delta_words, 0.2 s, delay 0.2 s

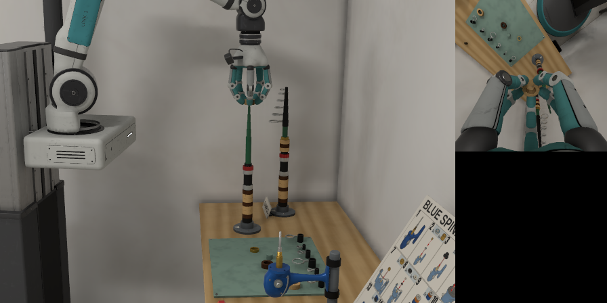R 62 274 1659, 0 100 -1, 0 1 100, 27, tips 0 -21 146, 20 -7 146, 13 17 146, -13 18 146, -21 -7 146. Camera 681, 0 25 97, 100 -1 0

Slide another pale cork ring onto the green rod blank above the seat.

R right 3 up 30 away 68 cw 3 close 15t500504498i496501498m496495497r503496498l506501497
